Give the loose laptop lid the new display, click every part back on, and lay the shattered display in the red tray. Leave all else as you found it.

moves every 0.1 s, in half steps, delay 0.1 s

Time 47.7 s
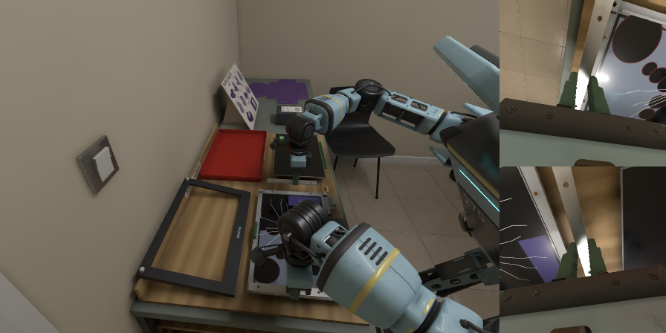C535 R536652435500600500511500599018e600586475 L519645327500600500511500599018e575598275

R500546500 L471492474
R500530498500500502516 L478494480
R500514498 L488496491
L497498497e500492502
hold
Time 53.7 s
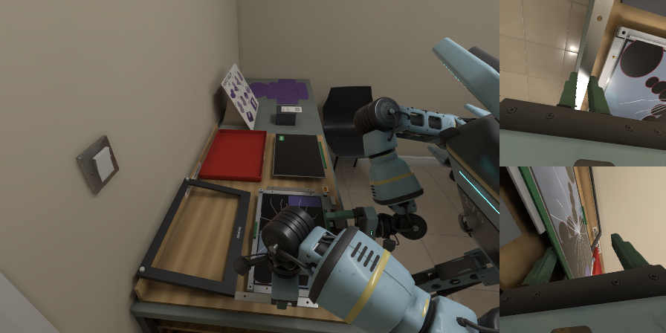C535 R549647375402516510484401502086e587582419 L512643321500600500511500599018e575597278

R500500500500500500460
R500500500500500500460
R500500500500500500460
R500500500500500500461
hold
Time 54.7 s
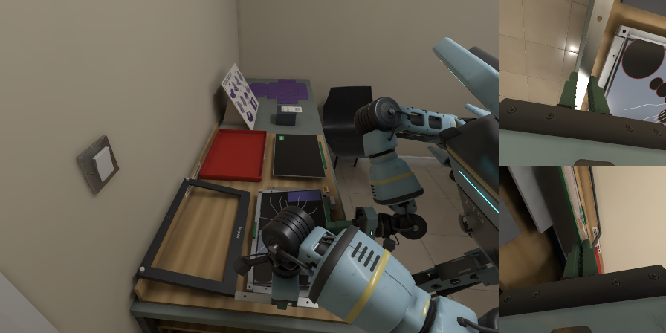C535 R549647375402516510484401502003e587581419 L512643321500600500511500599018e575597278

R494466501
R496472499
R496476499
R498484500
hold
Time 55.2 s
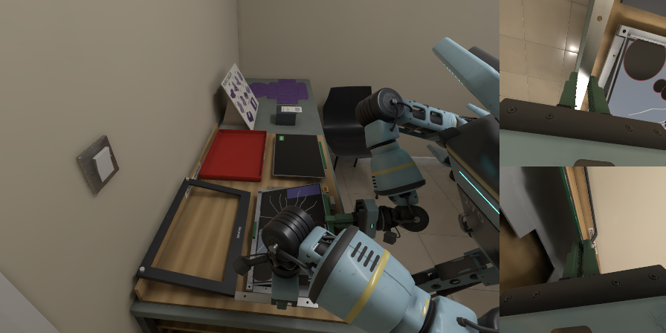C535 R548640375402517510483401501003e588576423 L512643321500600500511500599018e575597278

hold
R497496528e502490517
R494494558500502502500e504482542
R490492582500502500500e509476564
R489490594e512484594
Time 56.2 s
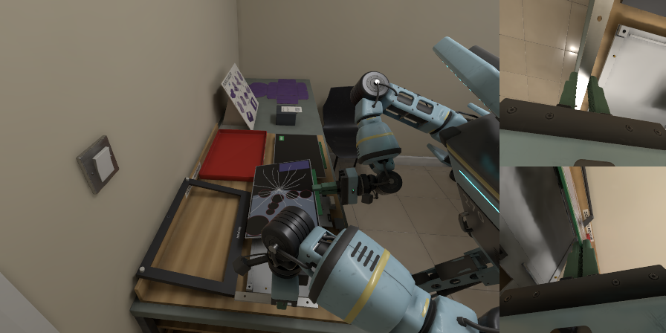C535 R544636408402519510482402502003e596576462 L512643321500600500511500599018e575596278

R478492598500502500500e578550626
R476494597498502500500e587554614
R472494596500502500500e588558594
R468492595500502500500e588556577
R464494596e578544558
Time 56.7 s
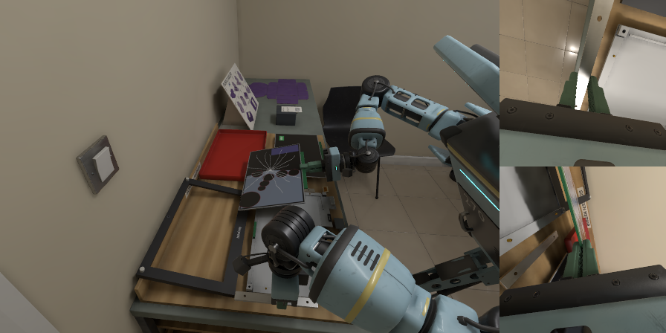C535 R538634435403521510479402502003e618590494 L512643321500600500511500599018e575596278

R461492593500504500500
R457494590
R454500588500502500500
R449498589500502500500
R446496586500502498500e508490502
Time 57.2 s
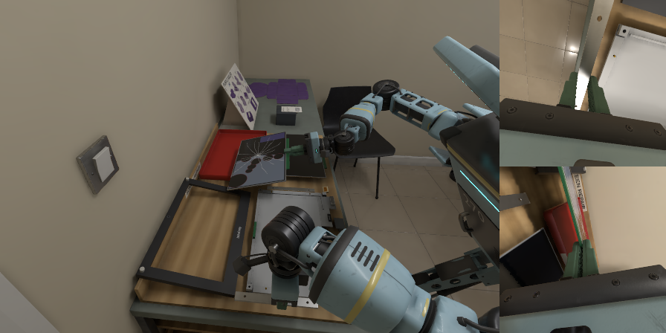C535 R526634461403524510476403503003e634596504 L512643321500600500511500599018e575596278

R445496583500502498500
R443498581500502498500
R444500579499502498500
R444500577
R447500574500502500500
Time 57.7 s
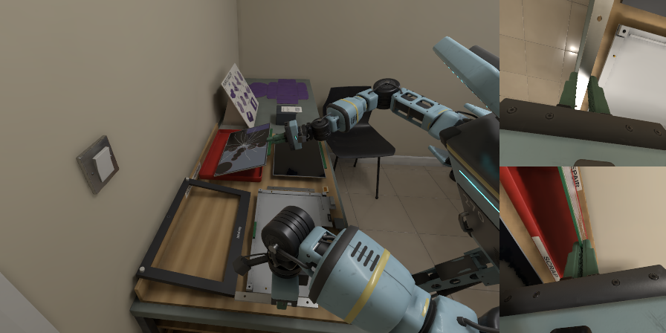C535 R511634485405529510472404504003e632594504 L512643321500600500511500599018e575596278

R458498554
R473496533500502500500
R488498514
R495494503501502502500
hold
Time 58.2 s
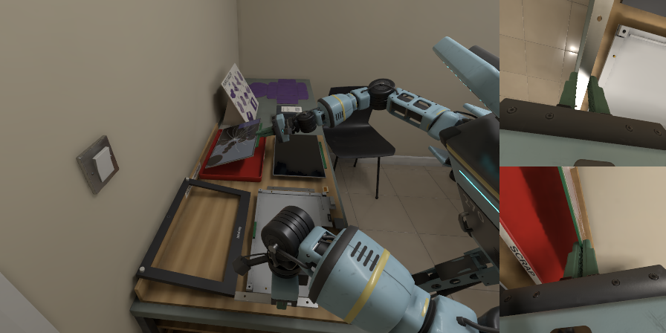C535 R502635498405531511470405504003e627594501 L512643321500600500511500599018e575596278

R500496498
R500500498
R498514500
R494528501
R489536502
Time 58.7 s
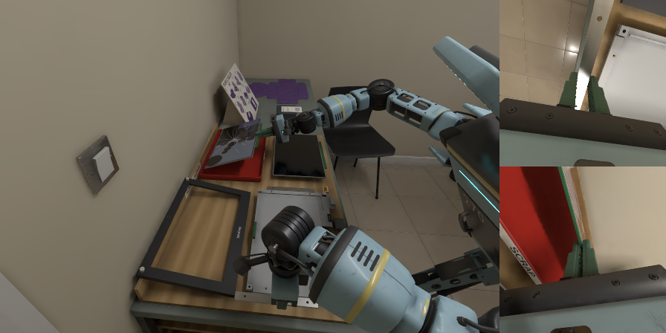C535 R501637498406531512470405504003e625597500 L512643321500600500511500599018e575596278

R487536501
R483528502
R477516501500498500510
R482506500500502498500
R488504499501506494521
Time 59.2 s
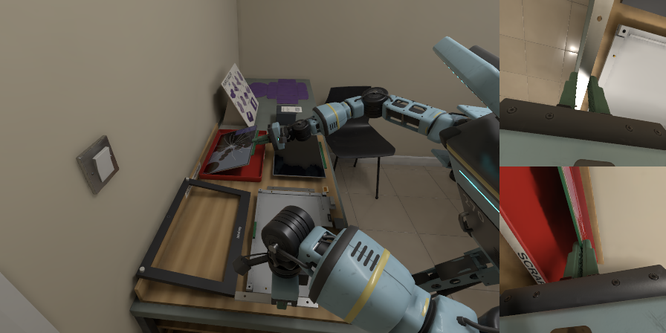C535 R497644498405531511470405504006e621602498 L512643321500600500511500599018e575596278

R494498501501508494500
R500498500504510493511
R504504499505512487500
R504508499505516481500
R504514501508520475500e470468470
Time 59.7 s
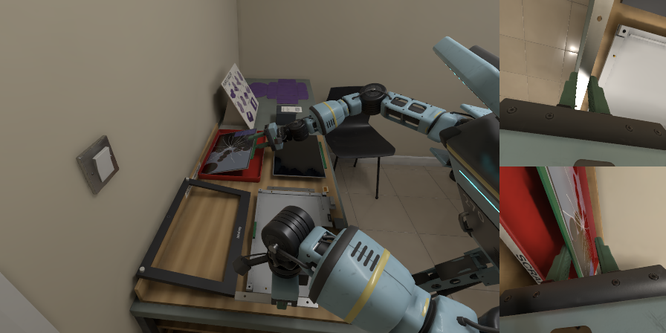C535 R495645498409537519463407504038e616595494 L512643321500600500511500599018e575596278

R504518501509520471505e470482470
R506522499510520469500e470492470
R506518499510520469500e468502470
R505520497504514466500e470508470
R504516499500508465500e470512472
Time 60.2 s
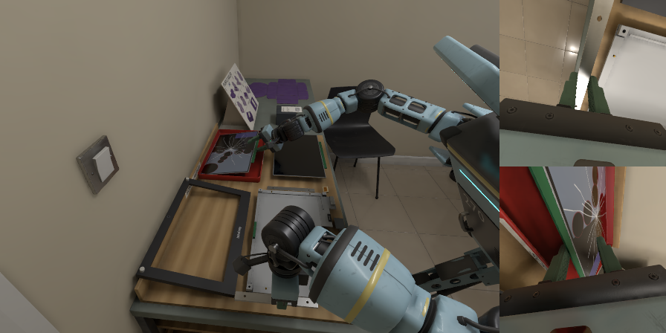C535 R497650498427557539441420506043e608591486 L512643321500600500511500599018e575596278

R504512499498504465500e474518473 Le500500500
R505514497496500464503e470524470
R505510497497498470500e472516471
R507506498497500477500
R509498498499500485500
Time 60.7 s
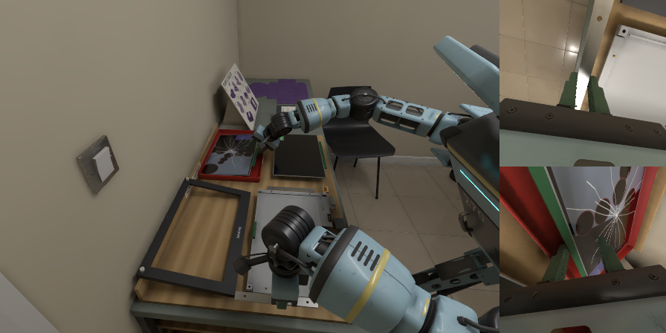C535 R498654498451577540418443510046e600595478 L512643321500600500511500599018e575596278

R511490498499500494500
R516476500
R523462499
R525460500
R521466499
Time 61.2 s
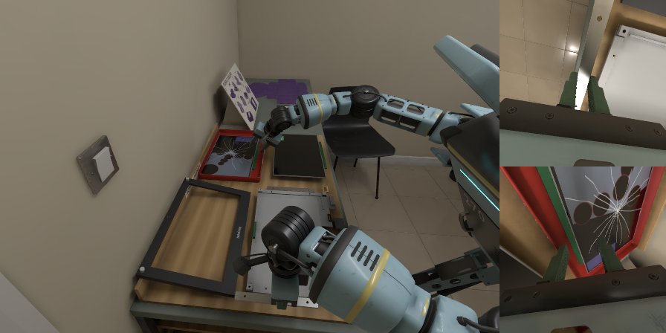C535 R503648497456581539415449510046e603591481 L512643321500600500511500599018e575596278

R511480498500500498500
hold
L500500500
hold
R504500501500500502500
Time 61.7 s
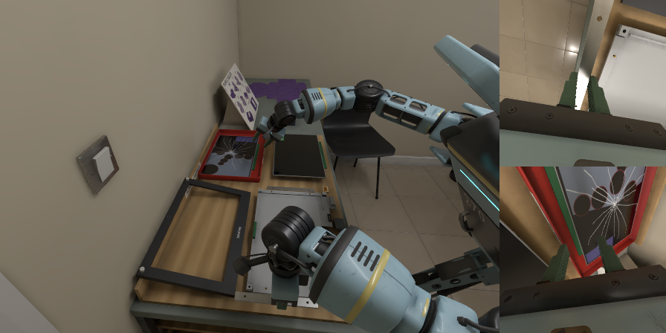C535 R504645497457581539414449510046e604589482 L512643321500600500511500599018e575596278

R522494503502500511500
R542488504503500519500
R559486502504500528500
R569482503502500533500
R574480502502498535500
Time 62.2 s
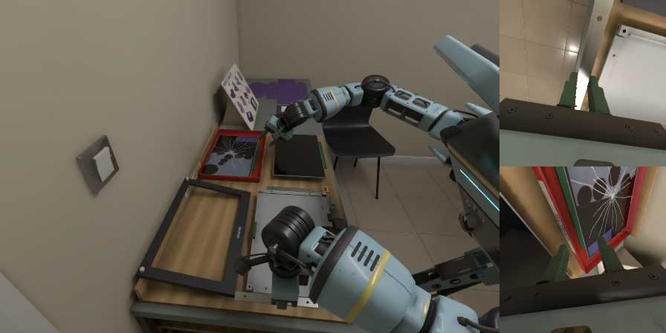C535 R513643498446574541422438509046e616587492 L512643321500600500511500599018e575596278

R576480500504498536505
R579482499504496536500
R581482495502494535515
R588486493500492535500
R591490489498490534512
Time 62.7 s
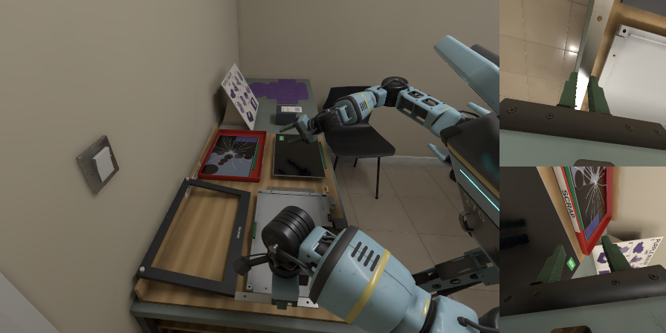C535 R537637497422547540450413505061e651598510 L512643321500600500511500599018e575596277

R596492486498488533500
R596494486499486531506
R596498484498482526500e642558485
R597504483497480522500e645560470
R595508484496478517500e643552453
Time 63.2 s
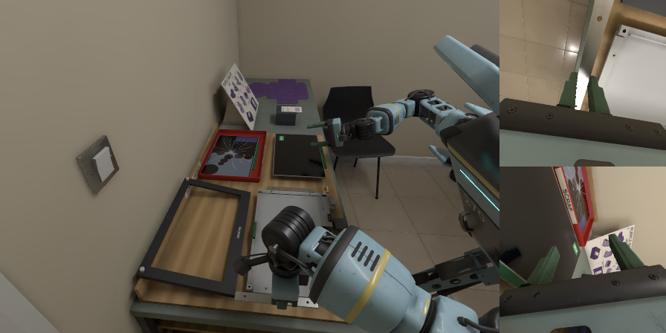C535 R561635494408526530474404502079e681610510 L512643321500600500511500599018e575596277

R588512485495476513500
R569512488496480509500
R543508494499486504500
R519504498
R504502501
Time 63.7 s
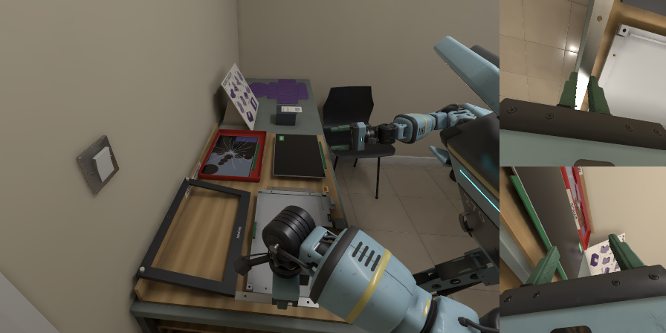C535 R582638490402516511484401502079e711619497 L512643321500600500511500599018e575596277

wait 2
R500500500
hold
R496510501500500502503
R485526501
R477538503500500500504
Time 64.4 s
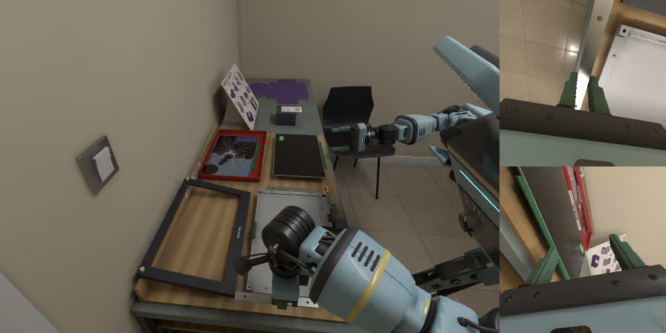C535 R582640490402515511485401502082e711620497 L512643321500600500511500599018e575596277

R472542504
R470536503
R467524502
R466512504e459492523
R470506505e462486522
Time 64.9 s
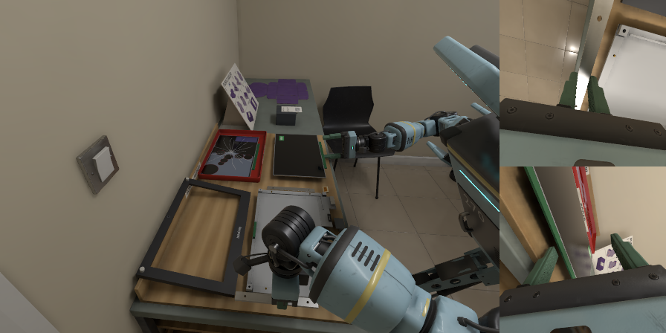C535 R573648491402515511485401502085e703627500 L512643321500600500511500599018e575596278

R481504502e476488515
R492500500
hold
hold
R500500500500500500460
R500500500500500500460
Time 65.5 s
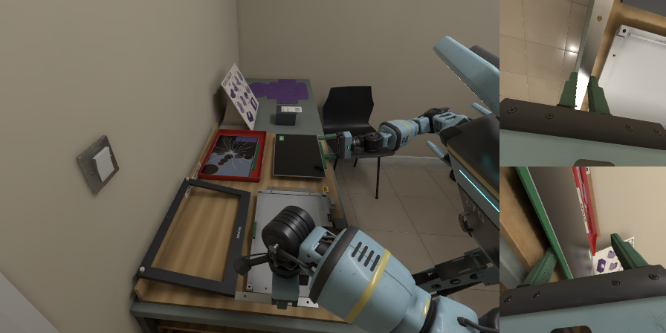C535 R570649491402515511485401502085e697625503 L512643321500600500511500599018e575596278

R500500500500500500460
R500500500500500500460
R500500500500500500460
R500500500500500500463
hold
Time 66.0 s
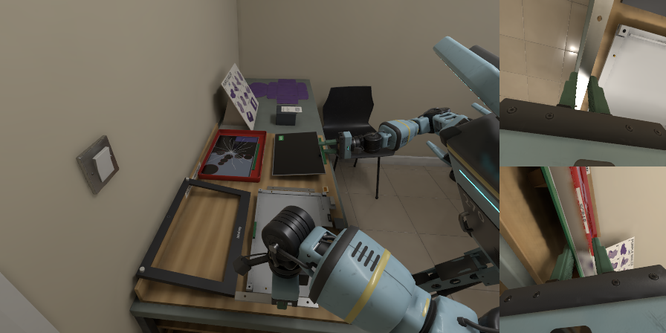C535 R570649491402515511485401502022e697625503 L512643321500600500511500599018e575596278

hold
hold
hold
R500492502
R498482501
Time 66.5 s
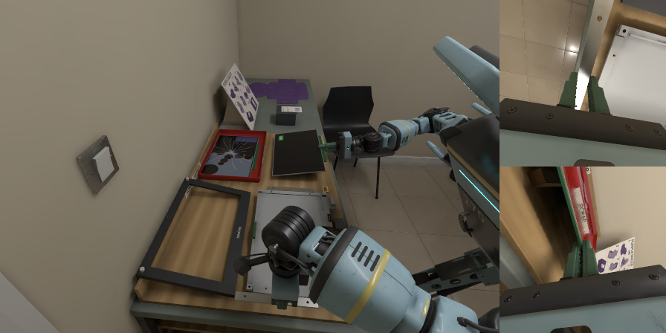C535 R570649492402516511484401502003e697624503 L512643321500600500511500599018e575596277

R496472499e494474509
R494468499e494474509
R496466499501500504500e494474507
R496470501
R498480500
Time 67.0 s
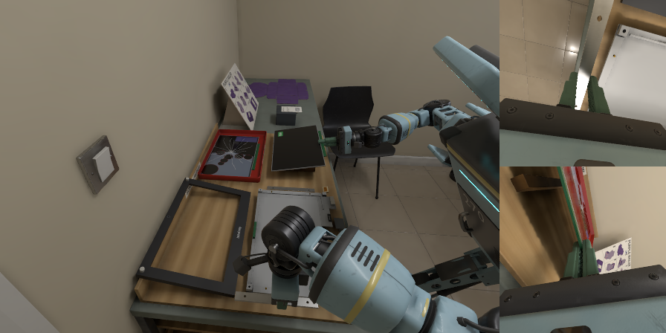C535 R569642492402516511484401502003e695617506 L512643321500600500511500599018e575596277

R498490500501500504500
R500494500
hold
hold
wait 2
R502496500
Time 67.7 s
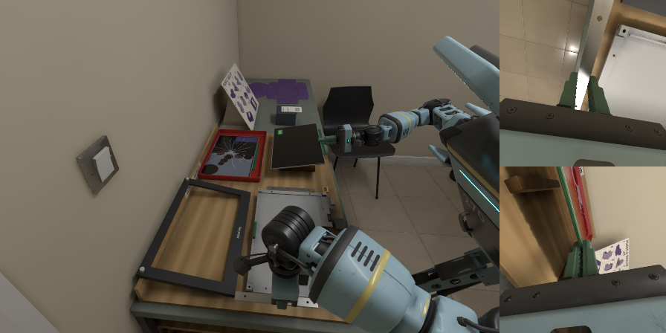C535 R568641492402516511484401502003e695616506 L512643321500600500511500599018e575596277

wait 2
R500496500
hold
R497494497
R485488478
R468482453e441468523
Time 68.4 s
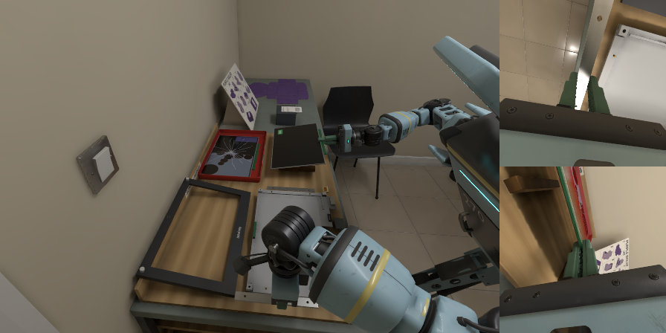C535 R568641492402516511484401502003e695616506 L512643321500600500511500599018e575596278

R455478431e409458527
R449480415
R451486408
R455492405499496504500
R458494401
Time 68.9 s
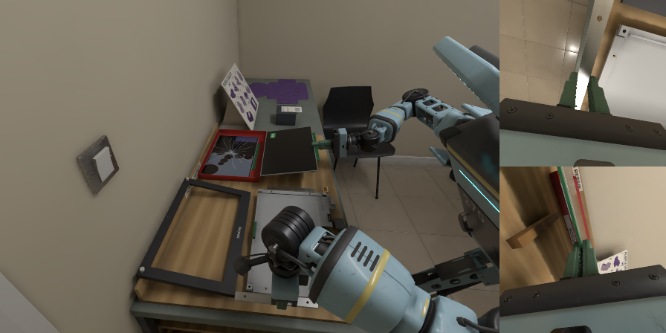C535 R556636473402516512484401502003e669607512 L512643321500600500511500599018e575596278

R460494404e373488479
R462496402
R465498399
R474496397
R482498397e386500435
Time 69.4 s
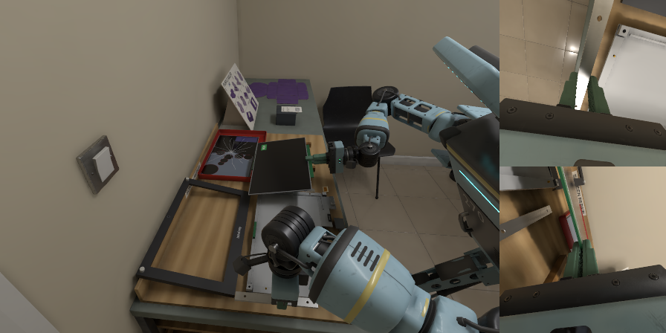C535 R545636445402515510485401502003e633603505 L512643321500600500511500599018e575596278

R488498396e391500424
R495498394499498504500e402504420
R505500394
R511498396
R517500397e431520405
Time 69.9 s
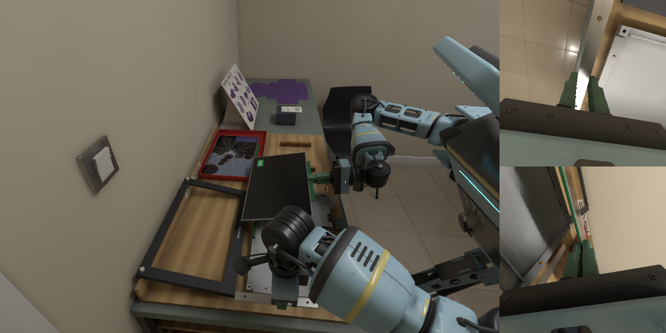C535 R543636416402515510485401503003e605604484 L512643321500600500511500599018e575596278

R519500396e438518400
R522498394e447520398
R522502400e457520397
R520510408499496504500e470526404
R517520422e481528417
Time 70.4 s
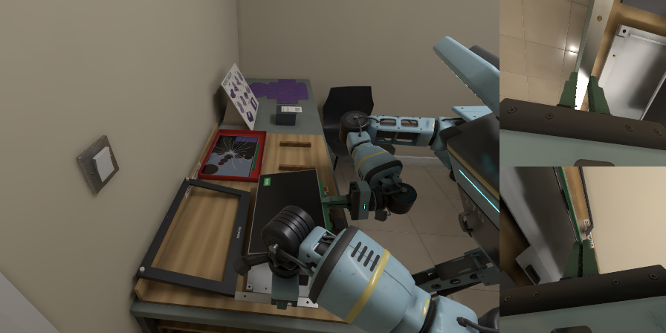C535 R548637388402515510485401503003e588610456 L512643321500600500511500599018e575596278

R513522446e489520436
R510522467
R505512487
R501502496
R500498500501502502500
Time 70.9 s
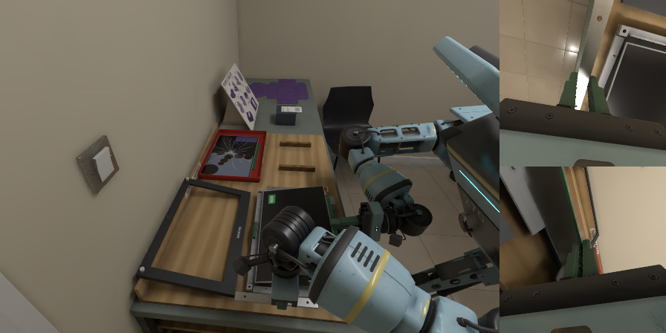C535 R551642375401515508485401503003e585616442 L512643321500600500511500599018e575596278

hold
hold
R500506500499500506500
R498512500
R498512500501498504500
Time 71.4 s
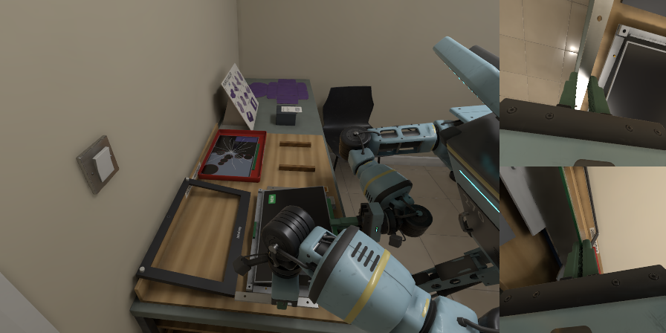C535 R551643375401514509486401504003e585616441 L512643321500600500511500599018e575596277

R498508501
R499504504
R499500506
R497500505
R493502502501502502500
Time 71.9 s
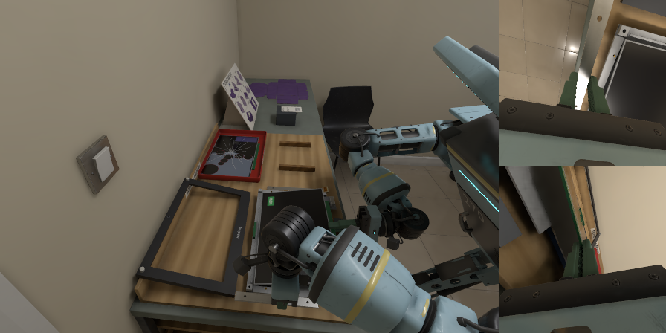C535 R551645375401514509487401503003e586618442 L512643321500600500511500599018e575596277

R492504500503502503500
R494504501502500500517
R496500501
R498500500500500502532
R496500499
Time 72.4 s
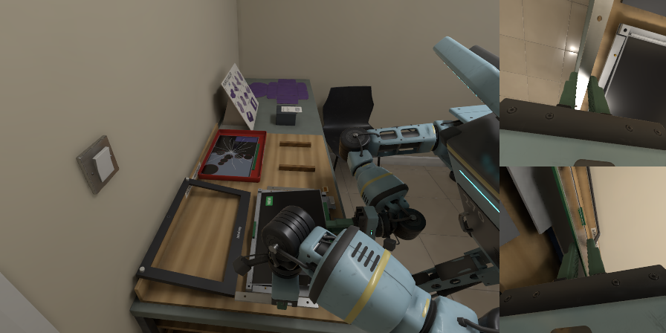C535 R549646375401514509486401502020e586618443 L512643321500600500511500599018e575596277

R496500499500500500523
hold
hold
R500500502
R500500502500500500516
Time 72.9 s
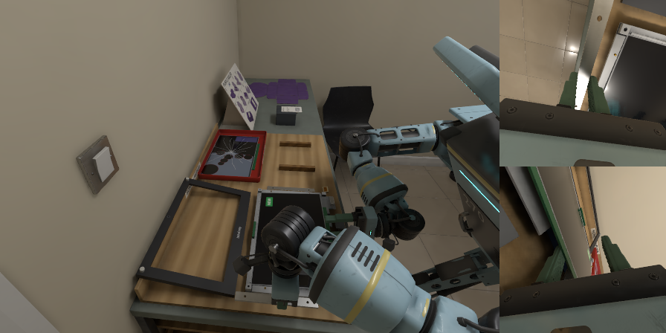C535 R548646375401514509487401502058e586618443 L512643321500600500511500599018e575596277

hold
hold
hold
R500498500500500500512
hold
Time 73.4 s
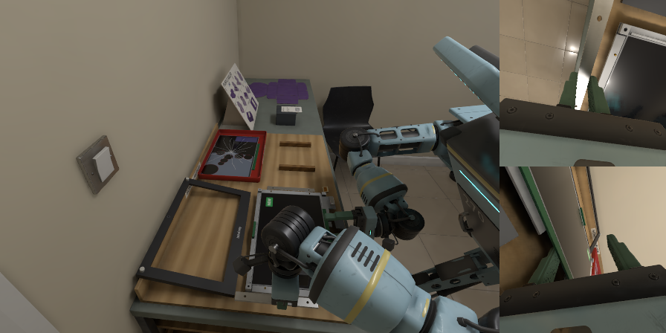C535 R548647376401514509486401502074e586618443 L512643321500600500511500599018e575596277

R502500499
hold
hold
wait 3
R500502500
hold
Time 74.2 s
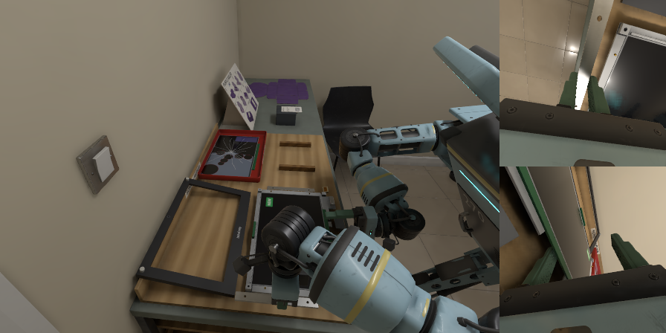C535 R549646375401514509486401502086e586618443 L512643321500600500511500599018e575596278

R500502500
hold
hold
R519498498500496500500 L504502507
R536490496500494500500 L511502515
R533470508495492497500e502482517 L514504520
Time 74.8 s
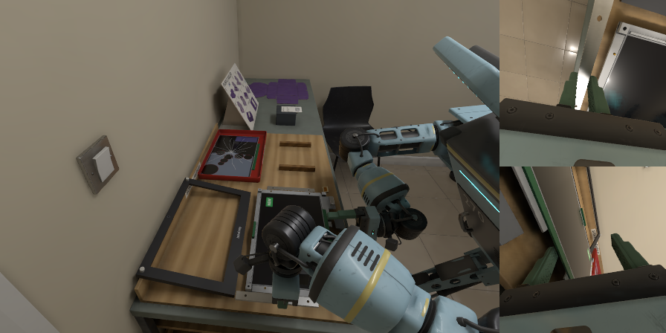C535 R553646375401514507486401502086e586618443 L513643323500600500511500599018e575597278

R520450521490494491496e503464538 L516504520
R501452539485504484500 L515504522
R487466552481512477495 L515504522
R482484555479516476500 L515504522
R482496555479520476496 L515506522
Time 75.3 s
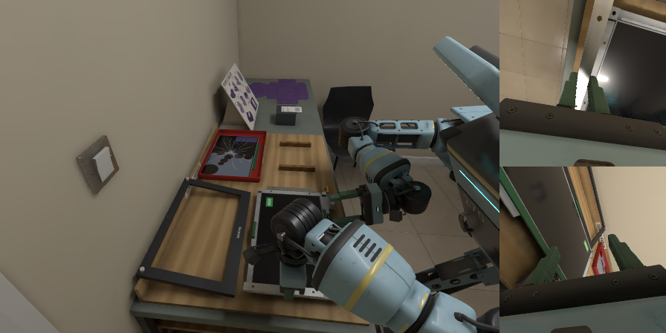C535 R553636386405530508471406518077e589613457 L517644329500600500511500599018e575597278

R481502553481520477500 L515504522
R481504553481520475495 L516504520
R483502553481522475500e518500537 L515504522
R483502551481522477496e517498533 L515504522
R484502550481520477500e519502533 L515504522
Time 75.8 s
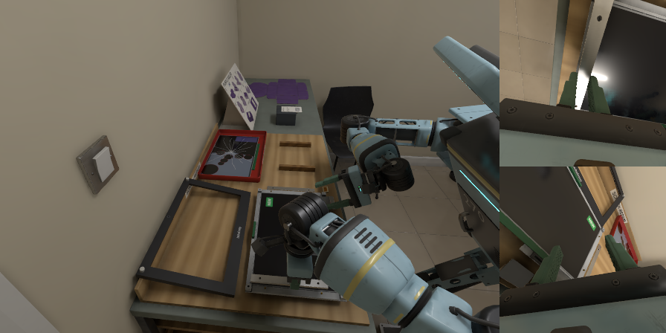C535 R548636399416552517458418539064e593615466 L521645334500600500511500599018e574598279

R484504548481520477496e517504531 L514504520
R485502546480522479500e515502524 L512502517
R485504544480524479497e513492524 L509502513
R486506540482524479500e510482519 L504500507
R489506538482526479497e507474514
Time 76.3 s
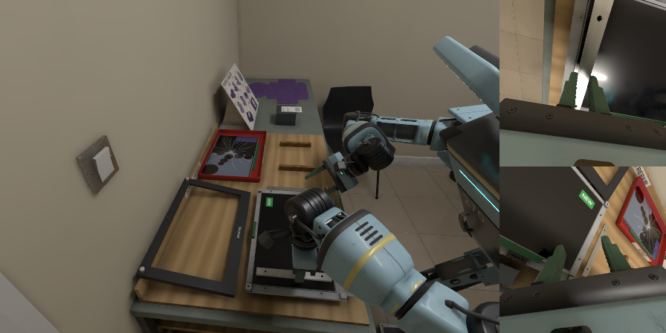C535 R544638413435573522453440564057e598613474 L524646339500600500511500599018e574599280

R489506534482528481500e505472512 L500500500
R490508533483528484497e505472512
R490506531483528484500e504480509
R491506529484528482497e501494504 Le501494502
R491508529484528482500e503488505
